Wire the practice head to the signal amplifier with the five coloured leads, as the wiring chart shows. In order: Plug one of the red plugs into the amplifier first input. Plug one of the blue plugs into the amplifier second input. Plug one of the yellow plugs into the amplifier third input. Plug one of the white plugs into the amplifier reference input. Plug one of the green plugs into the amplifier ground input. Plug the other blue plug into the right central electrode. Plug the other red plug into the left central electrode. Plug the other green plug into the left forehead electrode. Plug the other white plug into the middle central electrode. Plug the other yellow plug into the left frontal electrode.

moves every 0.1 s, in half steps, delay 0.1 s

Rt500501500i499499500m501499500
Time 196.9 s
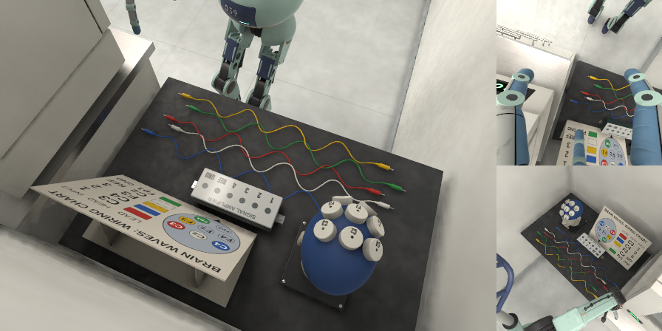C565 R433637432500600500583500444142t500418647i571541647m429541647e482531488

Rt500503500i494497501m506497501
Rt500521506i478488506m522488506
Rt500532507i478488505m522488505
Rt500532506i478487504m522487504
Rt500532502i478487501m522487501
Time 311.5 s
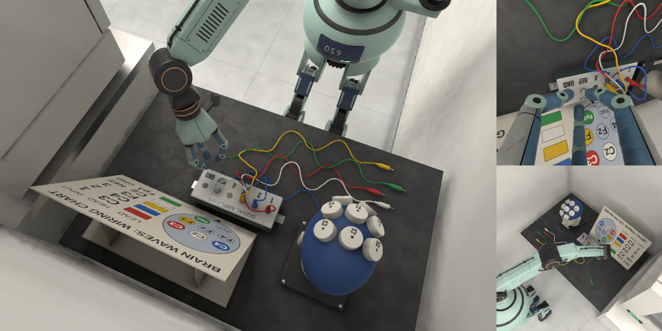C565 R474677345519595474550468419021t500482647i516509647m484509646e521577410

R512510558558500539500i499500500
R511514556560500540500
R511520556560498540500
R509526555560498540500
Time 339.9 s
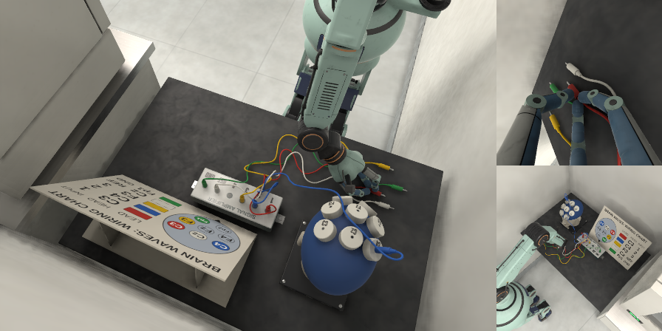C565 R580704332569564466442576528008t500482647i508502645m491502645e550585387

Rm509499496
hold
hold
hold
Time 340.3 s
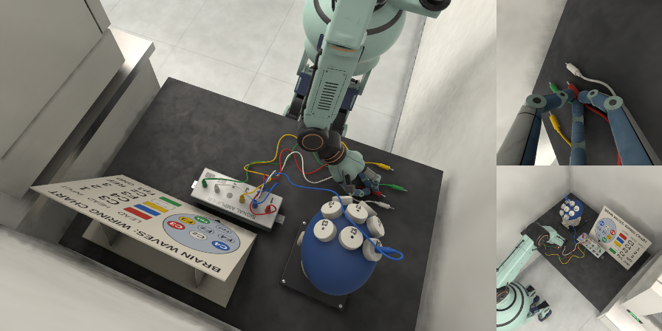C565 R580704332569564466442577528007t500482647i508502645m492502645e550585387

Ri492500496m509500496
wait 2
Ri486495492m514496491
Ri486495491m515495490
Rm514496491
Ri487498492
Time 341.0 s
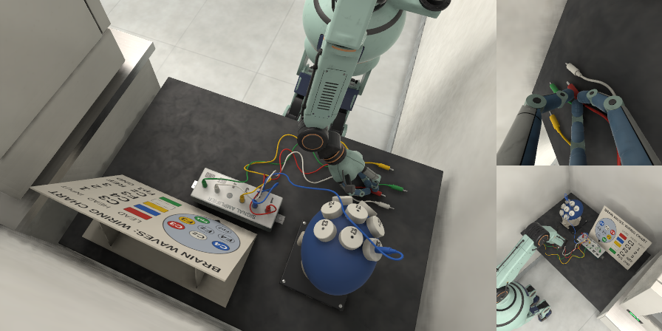C565 R580704332569564466442577528006t500482647i508501644m492500644e550585387

Ri487499493m513499493
hold
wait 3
R502482505
R505462510
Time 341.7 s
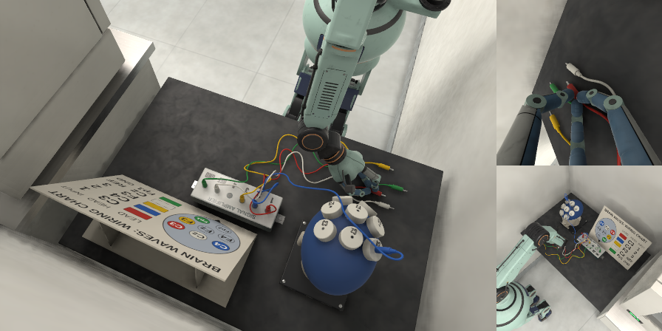C565 R580704332569564466442577528006t500482647i507500643m492500644e550585387

R501442513500498504500
R495426513501498509500
R486408510501496515500
R477398509500494523500
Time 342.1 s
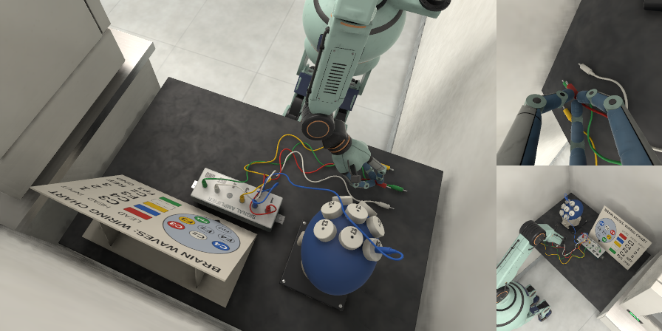C565 R580692335567567466439575527006t500482647i507500643m492500644e552573392

R468390505499494530500
R463384501500492534500
R459384495500492539500
R453388488501492541500
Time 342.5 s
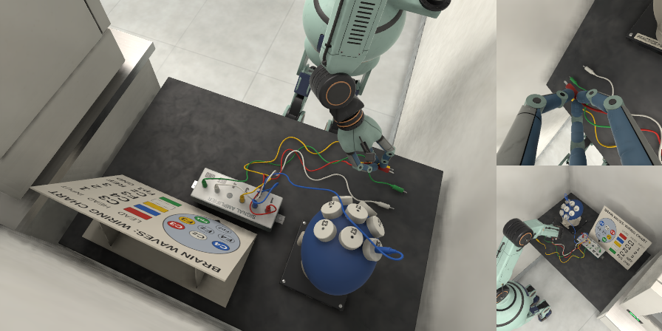C565 R573669336553579468424561524006t500482647i507500643m492500644e558552407

R447392482501490543500
R440398473500490545500
R434408460499490547500
R428418449501492548500
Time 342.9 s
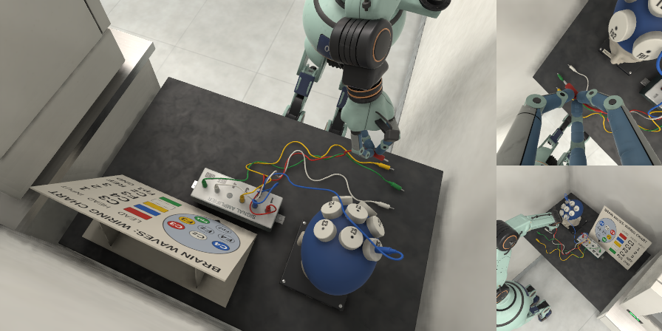C565 R561647333528591471408534518006t500482647i507500643m492500644e565541419

R424432437500492545500
R420446429499492542500
R419460422500492540500
R420468418500494539500
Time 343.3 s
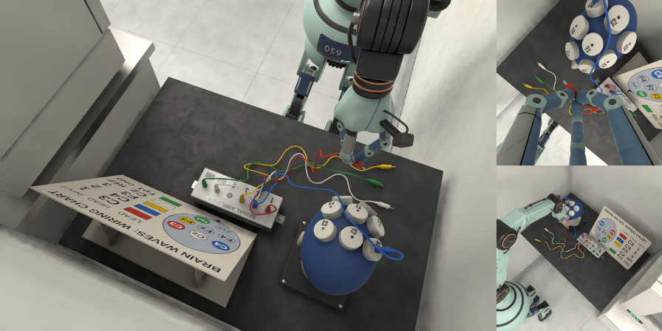C565 R546633323503596472401507512006t500482647i507500643m492500644e566542417

R424480419500494534500
R431488422497494529500
R445500430498496523500
R463510441499498515500
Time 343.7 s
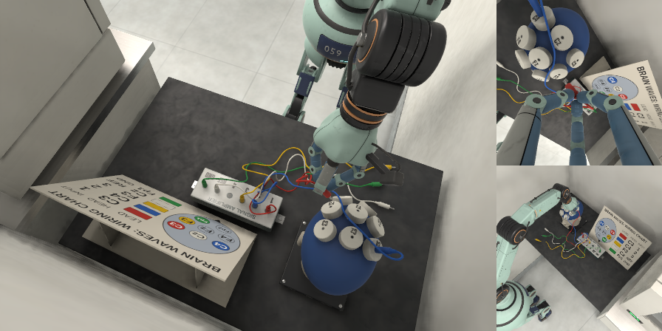C565 R527626304479593471402480507006t500482647i507500643m492500644e563553404

R486522458499498508500
R504526478
R509518493
hold
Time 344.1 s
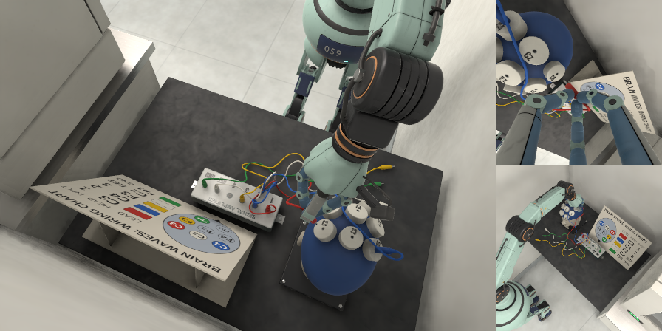C565 R523630295473592471404473505006t500482647i507500643m492500644e562562396

hold
hold
hold
R504502495503498497500
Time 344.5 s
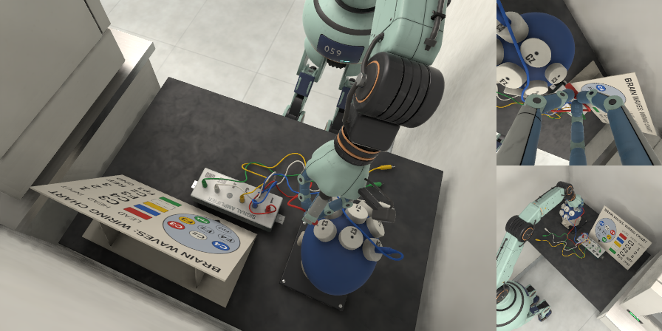C565 R523631295473592471404473505006t500482647i507500643m492500644e562562396

R508504490505494493500
R507506492
R503504497
R504504500
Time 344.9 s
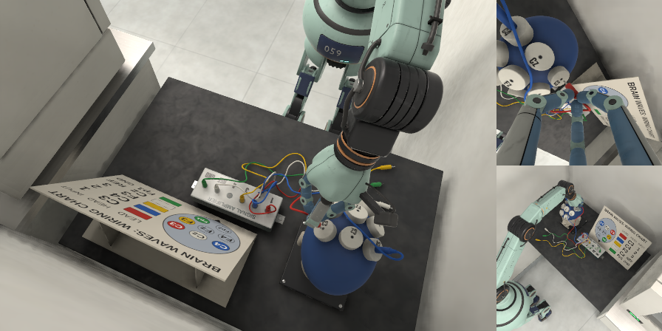C565 R525632293476593472403476502006t500482647i507500643m492500644e562565394

R505506498
R505508498
R505508498
R507506498
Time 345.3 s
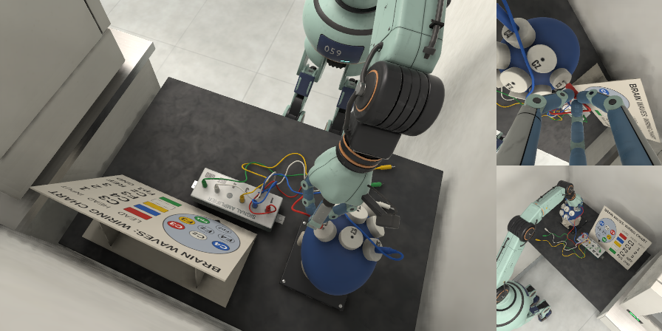C565 R526633293476593472403476502006t500482647i507500643m492500644e562565394

R507506498
hold
hold
R503504499
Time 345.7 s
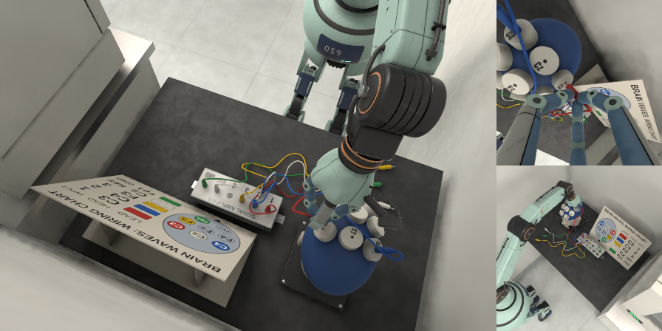C565 R526633293476593472403476502006t500482647i507501644m492501644e563565394

hold
hold
R507508498
R512512496
R517516496
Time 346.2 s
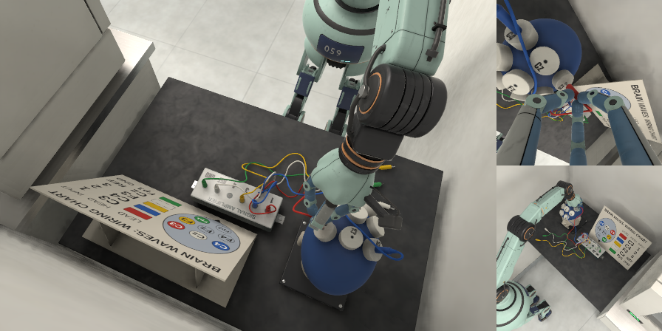C565 R527633293476593472403476502006t500482647i507502644m492501644e563565394

R517518496
R515520495
R515520493
hold
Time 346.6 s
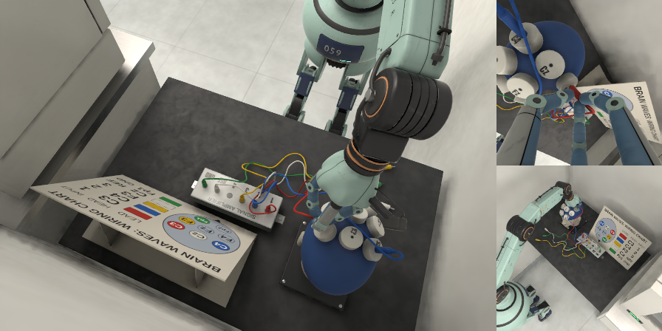C565 R529635293475593471403475503009t500482647i507506644m492505645e564565394

hold
R506514496i488492492m514492492
hold
R506512496i508502502m493503502
R503508497i511503503m490504503
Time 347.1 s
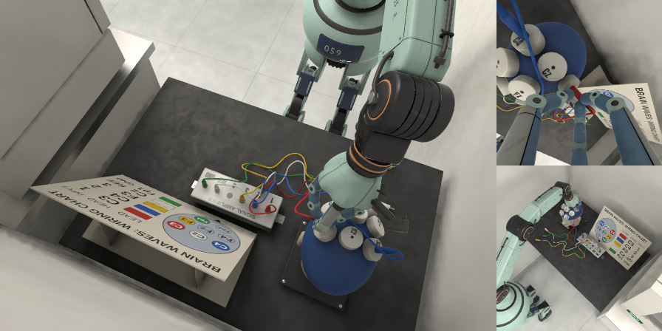C565 R530636292475593471403475503009t500482647i507506644m492506645e564565393

R498498499i512503503m489504503
R495476507m491503502
R501458520501500498500i501501500m498501500
R517456539504498495500i498500499m502499499
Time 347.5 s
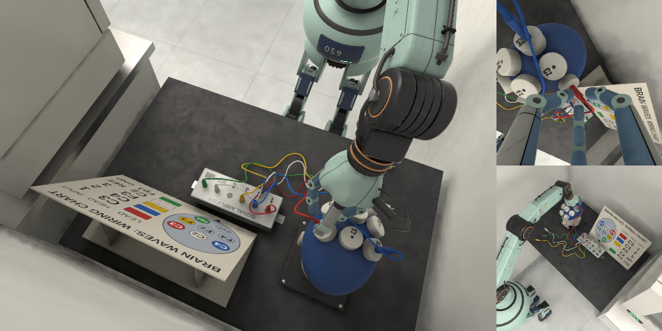C565 R530633293476593472403476502024t500482647i518509647m481510648e564565394

R534462556505496491500
R554478572508494484500
R566496585510492478500m502500500
R574516592514490473500m501500500
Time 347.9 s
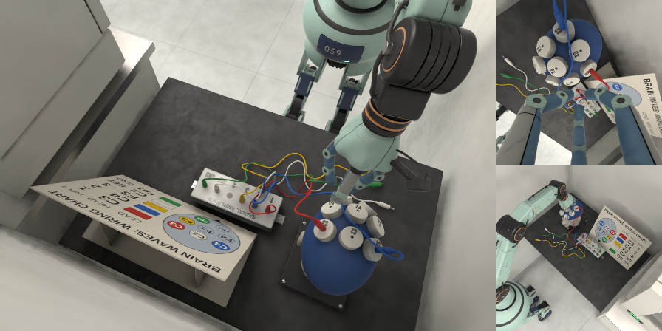C565 R539627306485596475401484498021t500482647i516509646m484509647e566553403

R576532591517490468500
R576552581520488465500
R572570568521488463500
R565594548521488461500
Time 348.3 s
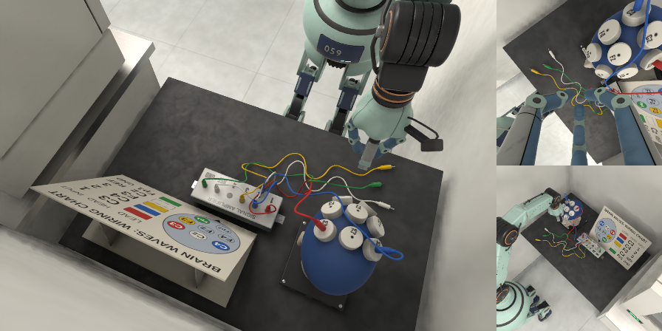C565 R556635325509599486401507490021t500482647i516509646m484509647e568544413

R557610530519486460500
R545620511519488462500
R536624501517488466500
R530620494513490471500
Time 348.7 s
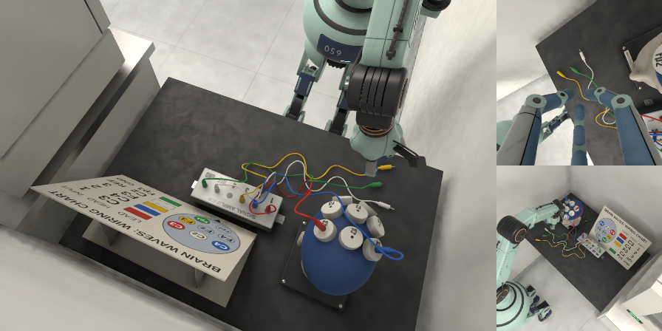C565 R568658331536593501408535484021t500482647i516509646m484509647e564553404

R527614491512492475500
R522598493507494481500
R519584496505496487500
R515562499
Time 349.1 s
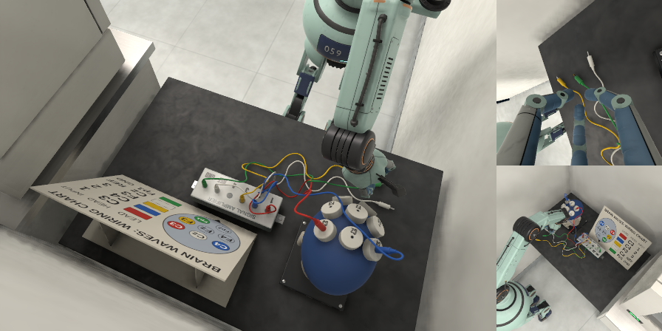C565 R574681330550586511416551482021t500482647i516509646m484509647e560572390

R511544500
R506522502
R502508501
hold
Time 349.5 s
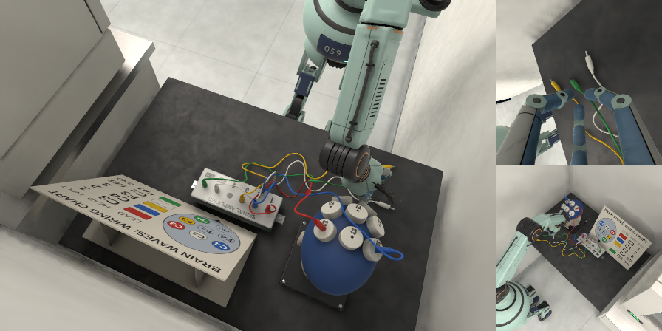C565 R576689330552585512417553482021t500482647i516509646m484509647e560580386

R500500500
R501502503
R510510508
R518520515499500502500
R523530517
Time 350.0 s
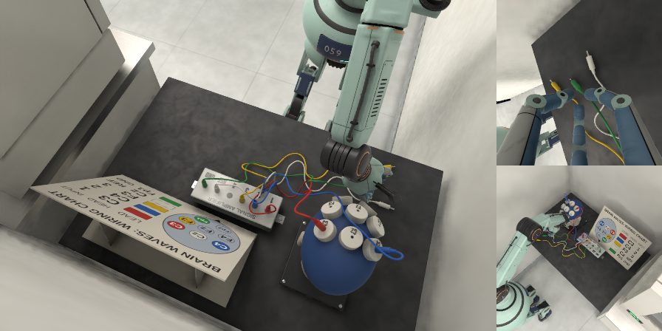C565 R577690331551585512417553482021t500482647i516509646m484509647e560579386

R525534518499500504500
R519534512
R511530504
R504526501
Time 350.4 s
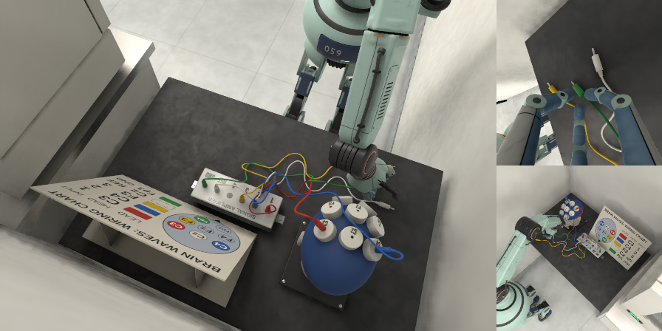C565 R582697334550586511416551482021t500482647i516509646m484509647e562580385

R502520501
R500512500
R500504500
hold
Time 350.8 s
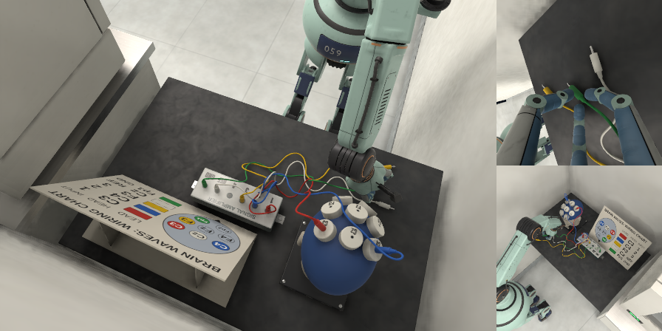C565 R582701334550586511416551482021t500482647i516509646m484509647e563583384

hold
hold
hold
hold
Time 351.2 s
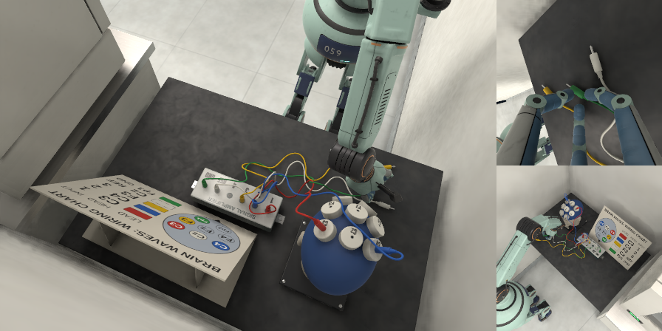C565 R582701334550586511416551482021t500482647i516509646m484509647e562583384

hold
hold
hold
hold
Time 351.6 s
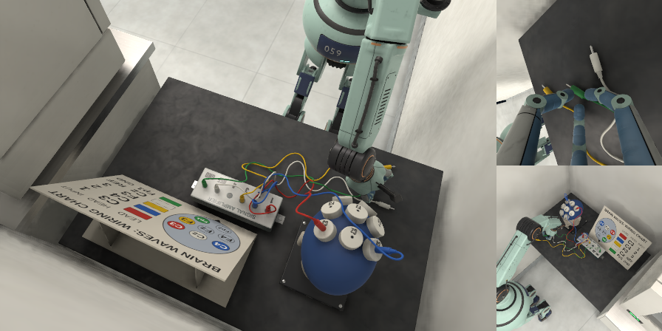C565 R582701334550586511416551482021t500482647i516509646m484509647e562583384

hold
hold
hold
hold
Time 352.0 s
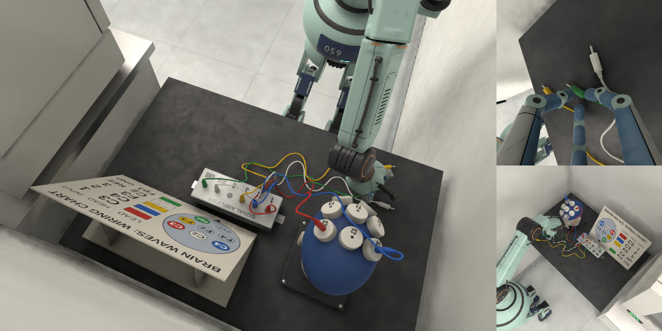C565 R582701334550586511416551482021t500482647i516509646m484509647e562583384

hold
R501506496
R503510493
R503508493
hold
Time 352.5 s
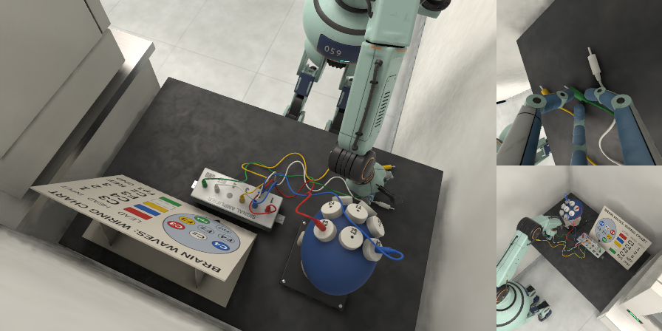C565 R582702333550586511416551482021t500482647i516509646m484509647e563584383

hold
hold
R496500499500506494500
R494500498501512487500
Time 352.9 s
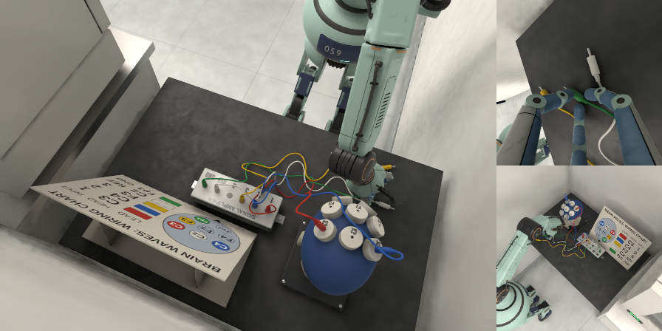C565 R583702333550586511416551482021t500482647i516509646m484509647e563585383

R494500500501516485500
R496498500501516485500
R497500501502510488500
R500504500500506494500
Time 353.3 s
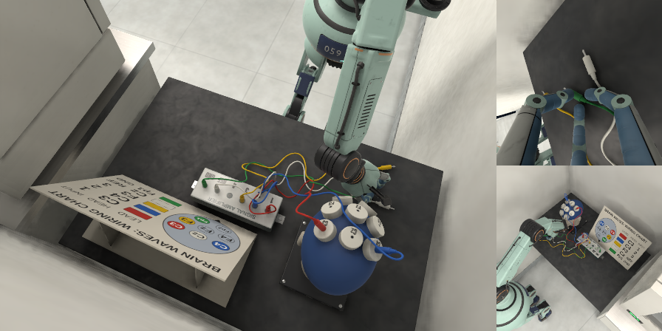C565 R581702332560580505420560492021t500482647i516509646m484509647e559586383

R500510500
R500514500501500498500
R500512500i499500501
hold
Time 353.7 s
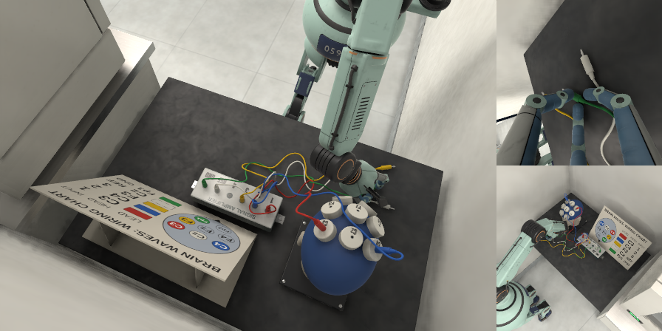C565 R581703332561579505422562493018t500482647i515506645m485506645e558588383

Ri500504502m499505502
Ri501505502
Ri490497499m511497499
Ri484495494m516495495
Ri486496494m514496495
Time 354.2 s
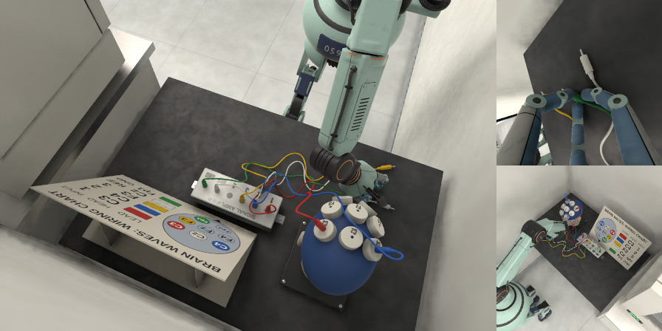C565 R581704332562579505422562493011t500482647i511504645m489504645e557588383

Ri492500497m507500498
Ri493502498m506502498
hold
Rm505502499
Ri494502498
hold
Ri495502499m504502499
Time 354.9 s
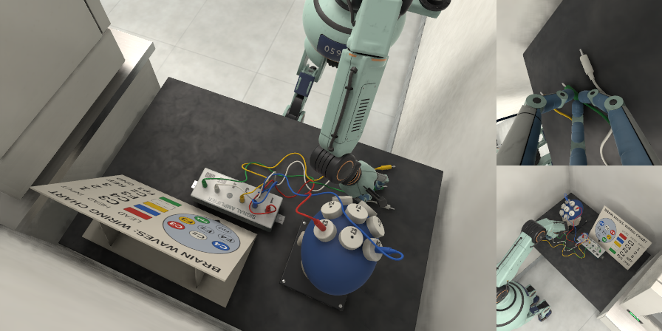C565 R582704332562579505422562493008t500482647i508502645m491502645e558589383

hold
hold
Ri486495491m515496491
Ri485495491m516496490
hold
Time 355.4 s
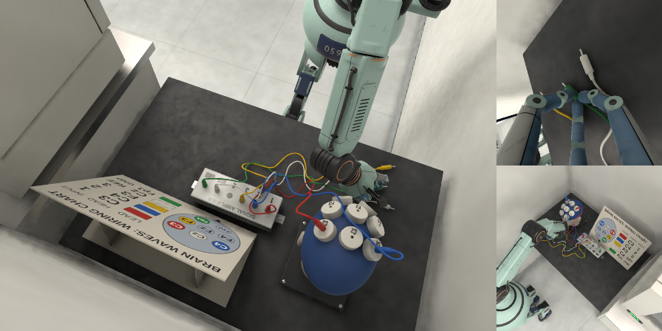C565 R582704332562579505422562493008t500482647i508502645m491502645e558589383

Ri486497492m515498492
Rm514499493
Ri486498493
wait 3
R499484508
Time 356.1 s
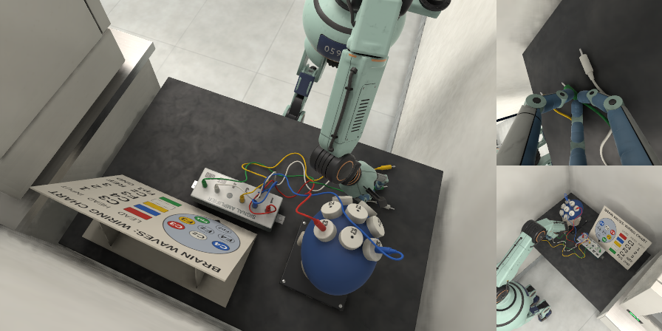C565 R582704332561579505422562493007t500482647i508501644m492501644e558589383

R496464516500502500500
R492442521503510503500
R490430522507520505500
R484418520512534507500
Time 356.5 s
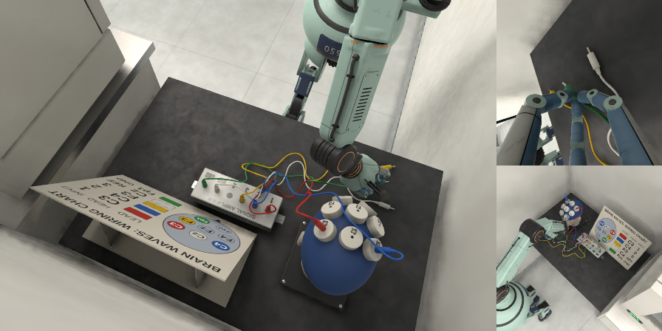C565 R581699334561579504421561494007t500482647i508501644m492501644e558581386

R479414516519546507500
R476412512521554508500
R477418510522556510500
R476424506522556510500
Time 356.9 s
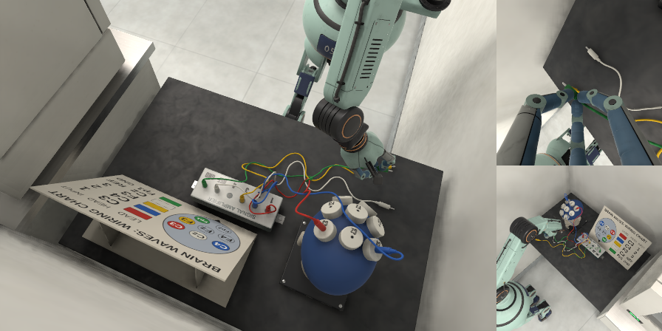C565 R576679338556583494422555529007t500482647i508501644m492501644e559563397

R475428503522558510500
R473430503522558510500
R471432502522556510500
R468434499522556510500
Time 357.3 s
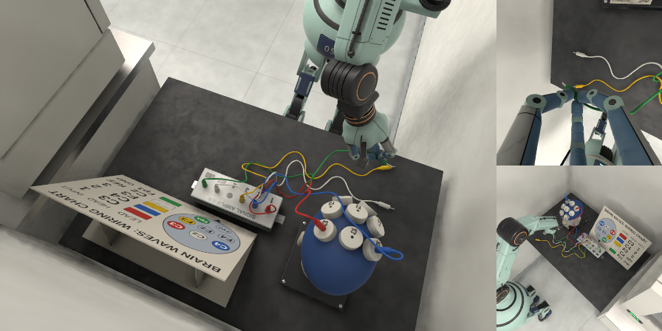C565 R571663339545588485439542567007t500482647i508501644m492501644e562549409

R462436492522558510500
R452440486524558511500
R444448479522558510500
R437460469519556512500
